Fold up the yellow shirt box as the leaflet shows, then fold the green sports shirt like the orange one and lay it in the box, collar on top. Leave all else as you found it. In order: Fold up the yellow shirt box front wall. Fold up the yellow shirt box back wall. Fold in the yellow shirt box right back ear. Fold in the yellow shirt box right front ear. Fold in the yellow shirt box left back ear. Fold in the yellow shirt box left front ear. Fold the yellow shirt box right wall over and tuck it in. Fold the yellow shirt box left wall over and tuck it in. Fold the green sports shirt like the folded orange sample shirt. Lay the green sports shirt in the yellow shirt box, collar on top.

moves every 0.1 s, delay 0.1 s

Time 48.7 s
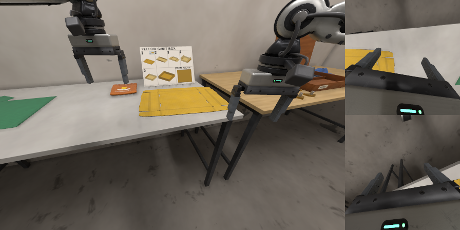C534 R555548316500600500400500505110e609503268 L447530343500600500400500505110e411489282 E503534

hold
E510499
E534498
E568496
E600495
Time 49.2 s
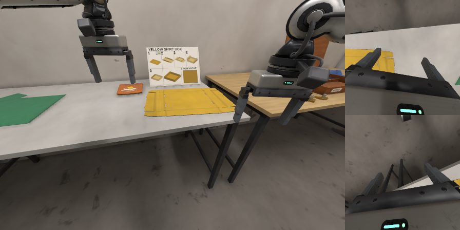C534 R562548311500600500401500513110e612503259 L456531347500600500401500513110e416490289 E507534

E620494
E624494
E611494
E582495
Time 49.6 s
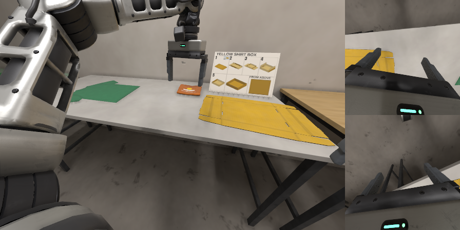C532 R595548270500600500419500559110e614504201 L519531353500600500419500559110e456490321 E536532

hold
hold
hold
hold
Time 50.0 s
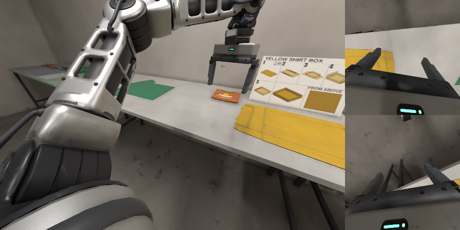C531 R602549249500600500434500575110e606504177 L546531346500600500434500575110e477490329 E548531

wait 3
E495502
E476511
E444523
E411537
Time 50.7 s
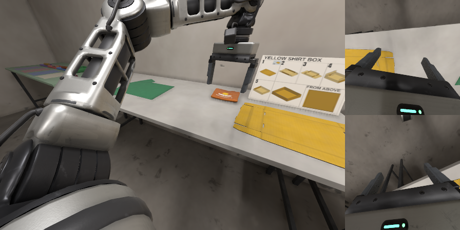C532 R601548251500600500432500573110e607504180 L543531347500600500432500573110e475490328 E547532

E385547
E373553
E377551
E397542
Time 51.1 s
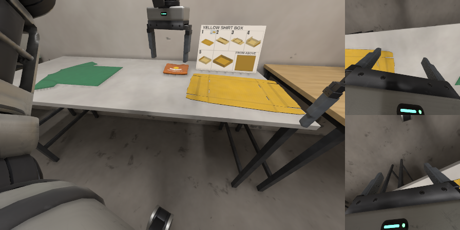C542 R581544294500600500407500537110e617500232 L488527356500600500407500537110e434486310 E522543

E431528
hold
hold
hold
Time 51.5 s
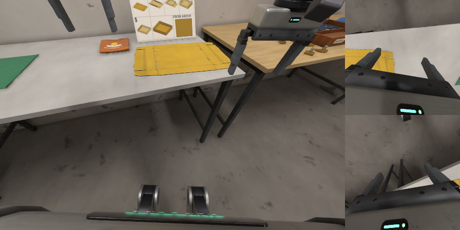C551 R553541321500600500400500502110e608497275 L443524345500600500400500502110e409483283 E501551

hold
hold
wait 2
R500498500 L500498500
R500492500e500492500 L500492500e500492500
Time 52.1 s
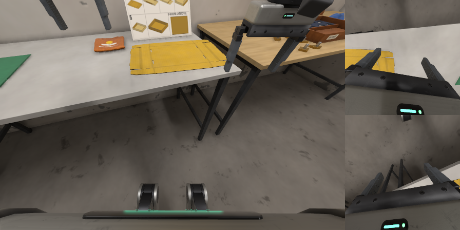C551 R551541322500600500400500500110e607497277 L441524344500600500400500500110e408483282 E500552

R500484500e500483500 L500484500e500483500
R500477500e500478500 L500477500e500478500
R500473500e499477500 L500473500e502477500
R500476500e499478500 L500476500e501479500
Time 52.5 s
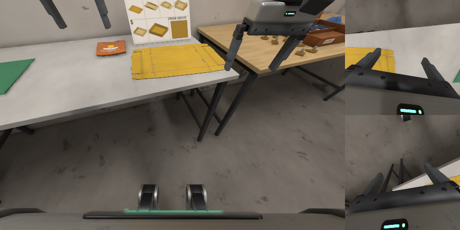C551 R551540322500600500400500500110e607498277 L441523344500600500400500500110e409484282 E500552

R500479500e500480500 L500479500e500480500
R500480500e500480500 L500480500e500480500
R500480500e500480500 L500480500e500480500
R500481500e500480500 L500481500e500480500
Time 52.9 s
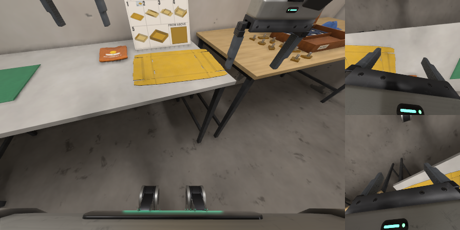C551 R551539322500600500400500500110e607497277 L441522344500600500400500500110e409484282 E500552

R500482500e500481500 L500482500e499480500
R500486500e501482500 L500486500e498481500
R500493500e501489500 L500493500e498489500
hold
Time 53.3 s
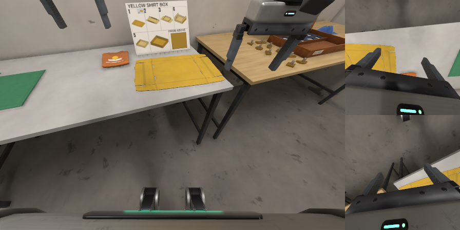C551 R551541322500600500400500500110e607497277 L441523344500600500400500500110e409483282 E500551

hold
R500499500
hold
hold
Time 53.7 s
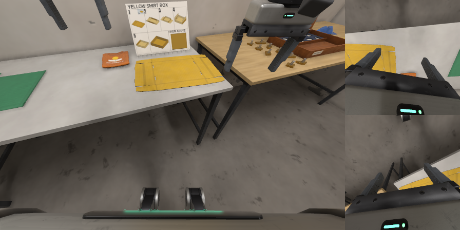C551 R551541322500600500400500500110e607497277 L441524344500600500400500500110e408483282 E500552

B501500493
B503500480
R501500500 L501500501 B505500464
B506500450
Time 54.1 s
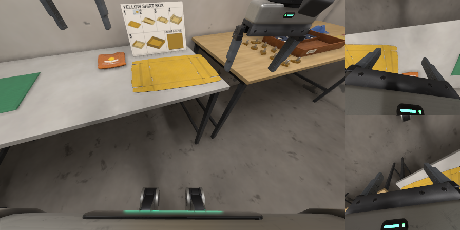C551 R551541322500600500400500500110e606496278 L441524344500600500400500500110e408483280 E500552

B507499439
R501500499 L501500500 B508499433
B509500432
B509500435
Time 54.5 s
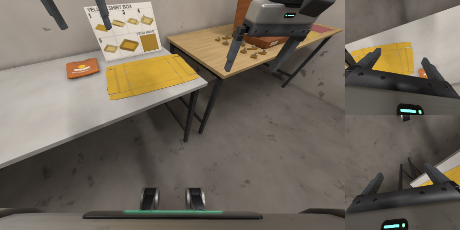C551 R552541321500600500400500500110e606497279 L442524344500600500400500500110e407483279 E500552

B507500442
B506499454
B504499468
R499500501 B502500484
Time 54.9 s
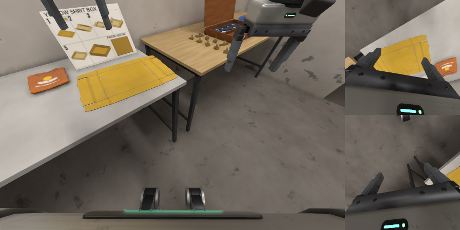C551 R552541321500600500400500500110e606497277 L442524344500600500400500500110e408483281 E500552

R498500501 L498500499 B504500497
B513500502
B525500501
B537500499
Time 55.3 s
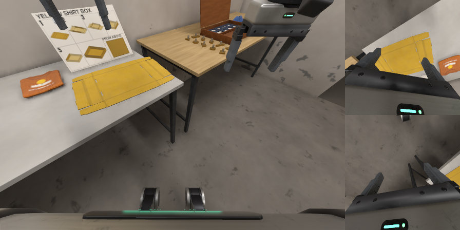C551 R551541322500600501400500500110e607497276 L441523344500600501400500500110e409483281 E500551

B547500499
B555500500
B560500500
B563500500
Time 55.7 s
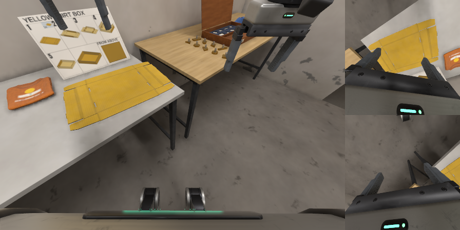C551 R551541322500600500400500500110e607497273 L441524344500600500400500500110e408483278 E500552

B564500500
B562500500
B558500500
B551500500
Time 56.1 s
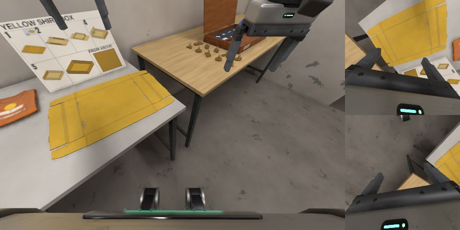C551 R551541322500600500400500500110e607496273 L441524344500600500400500500110e408483278 E500552

L500499499 B543500500
B534500500
B523500500
B511500500
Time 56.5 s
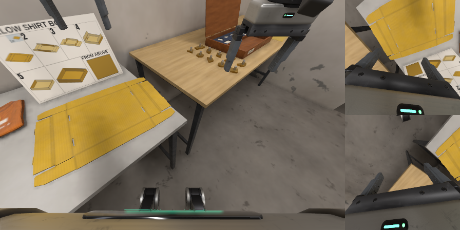C552 R551541322500600500400500500110e607496275 L441524344500600500400500500110e409483280 E500552

B502500505
B500500515
B503500528
R499500501 L499501501 B505501540
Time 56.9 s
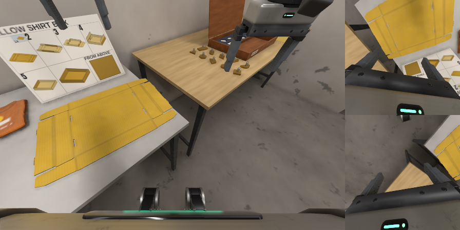C551 R551541322500600500400500500110e607497276 L441523344500600500400500500110e409483283 E500552

B507501551
L498500499 B508500561
B508500568
B508500572
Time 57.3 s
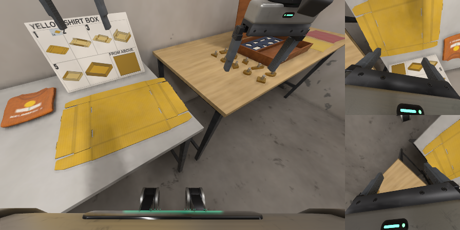C551 R551541322500600500400500500110e608496274 L441524344500600500400500500110e410483283 E500552

R499500500 B509501574
B509501573
L500500500 B508501570
B507500565
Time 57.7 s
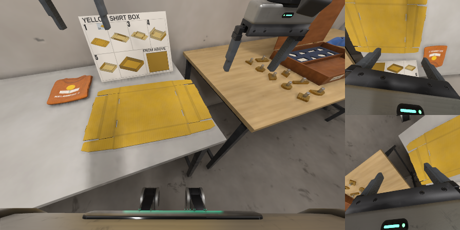C551 R551541322500600500400500500110e608496273 L441524344500600500400500500110e410483283 E500552

B506500558
B505500548
B504500537
L501500500 B503500524
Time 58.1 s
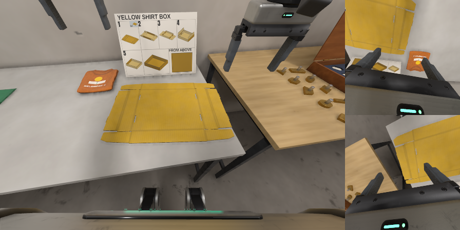C551 R551541322500600500400500500110e608496275 L441524344500600500400500500110e409483282 E500552

R501500499 B502500511
R502500499 L502500501
hold
hold
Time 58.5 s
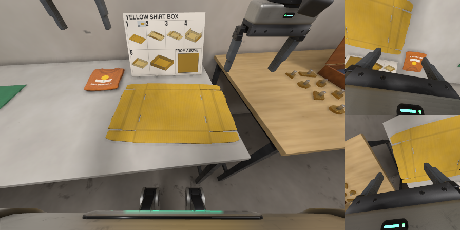C551 R551541322500600500400500500110e607497277 L442524344500600500400500500110e408483282 E500552

hold
hold
B507500500
B519500500
B527500500
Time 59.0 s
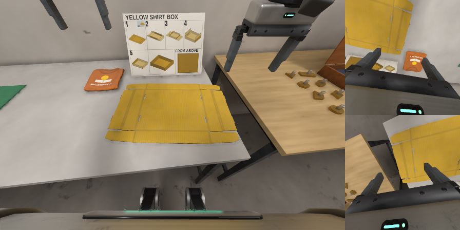C551 R551541322500600501400500500110e607497277 L442523344500600500400500500110e409483282 E500552

B525500500
B513500500
hold
hold
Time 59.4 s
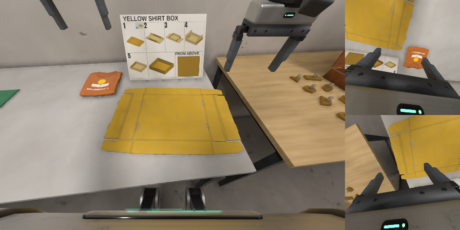C552 R551541321500600500400500500110e607496276 L441524344500600500400500500110e409483281 E500552

hold
hold
hold
hold
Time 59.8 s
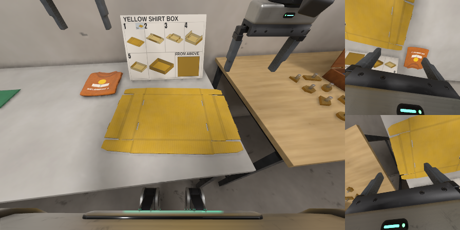C551 R551541321500600500400500500110e607497277 L442524344500600500400500500110e409483282 E500552

R496504498500504500500 L504505499499496499500
R492508496500508500500 L509511497497492498500
R489511493500512500500 L513516495496489496500
R487512492500514500500 L516518495496487495500
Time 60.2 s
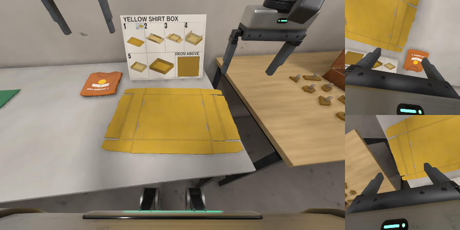C551 R549543320500600500400500508110e607497277 L444527343502600497400502492110e409484282 E500552

R486513492501515501500 L516519494496486495500
R486514492501515501500 L516520495495485496500
R486514491500515501500 L517520494495485495500
R486514492500516500500 L517519494495486495500
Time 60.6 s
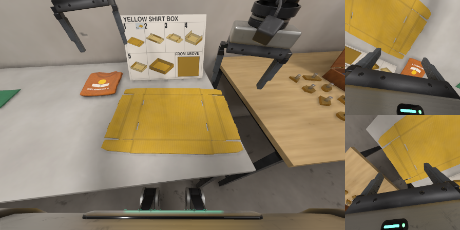C551 R543549317499600501405499531110e605497279 L451535341510599492405507470110e408486284 E500552

R486514492500516500500e493495504 L516519495496486495500e500503502
R486514491500515501500 L517519495496486495500
R486513491500515501500 L517519495495485495500
R486513492500515500500 L517519495495485496500
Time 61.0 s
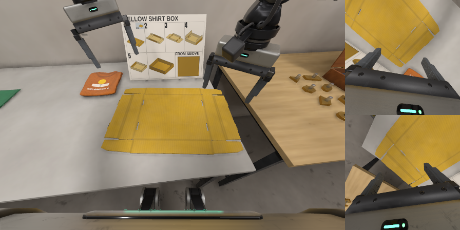C551 R537555313499600501415499553110e603495281 L459544339520597489414512450110e407488285 E500552

R486513492501515500500 L516519495495486496500
R486514491501515501500 L516519495496486495500
R486514492500516501500 L517519495496485495500
R486514492500516500500 L517519495495486495500
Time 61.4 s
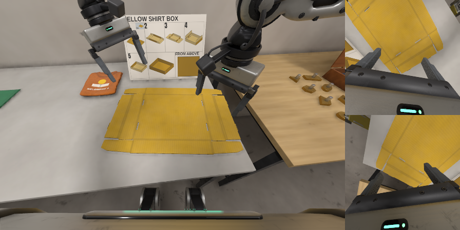C551 R531561309499600502430498571110e599494284 L466552336529595487429512431110e407491287 E500552

R486514492500515500500e487495507 L517519496495486495500e495513505
R486513492500515501500 L516519496496485495500
R486513492501515501500 L516519496496486495500
R487514491501515501500 L517519496495486495500
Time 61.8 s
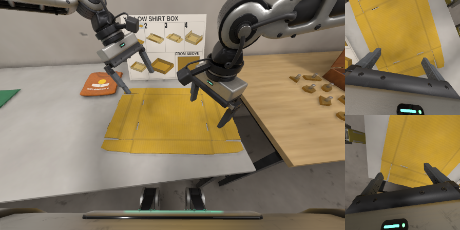C551 R524567306499600503448497586110e593493287 L474561334539591488447511416110e405495288 E500552

R487514492500515500500 L517519496495485495500
R486513492500516500500 L516519495496485496500
R485513492501516501500 L516518496496486496500
R486514491501515501500 L517519496496486495500
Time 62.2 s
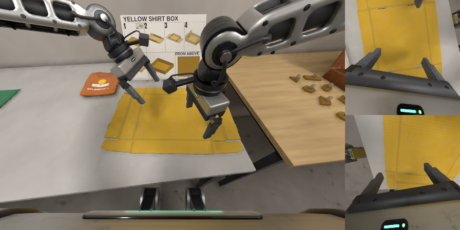C551 R518573302500600504470496595110e586492291 L481569332547588491468508406110e405498290 E500552

R487514491500515500500e480497507 L517519496495486495500
R486514492500515500500e479497507 L516519496495486495500
R486515493500514501500e480500508 L515520497496486496500
R489518494500512501500 L513521497497488496500e502511506
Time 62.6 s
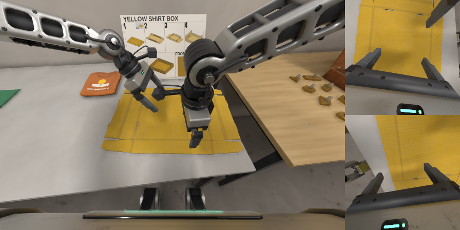C551 R512580298500600504493496600110e577491294 L488578331555584496489502401110e407501292 E500552

R494523496500508500500 L508526498498493497500e501517507
R498528498500503500500 L502530500e503518508
R500526500 L500526501e503516507
R500520500 L500520500
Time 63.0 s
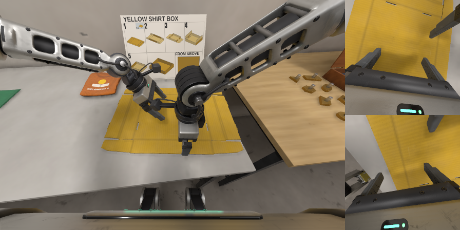C551 R510591297500600504502496600110e570495298 L491590330557582499498500400110e408507295 E500552

R500510500 L500511499
R500503501 L500504500
R500500500
hold
hold
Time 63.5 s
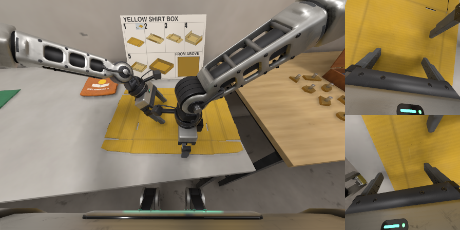C551 R510595297500600504502496600110e568498300 L491594330558582499498500400110e408511297 E500552

hold
L500503500
L500508500
L500511500
L500510500
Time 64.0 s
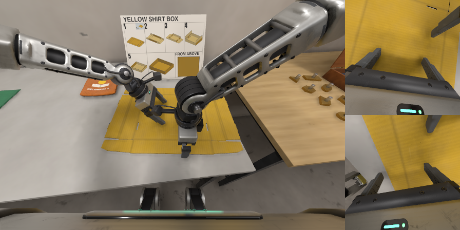C551 R510594297500600504502496600110e568498300 L491596330558582499498500400110e409512297 E500552

L500507500
L499509500
hold
hold
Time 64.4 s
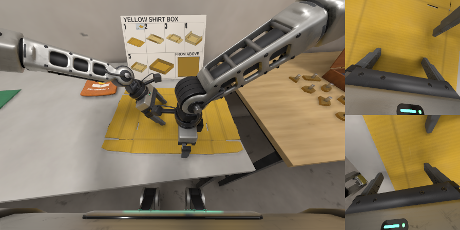C551 R510594297500600504502496600110e568498300 L491597331558581499498500400109e409514298 E500552

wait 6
L499508500
hold
hold
L499509500
hold
hold
R500501501
R500503501
R500504502
R500504502
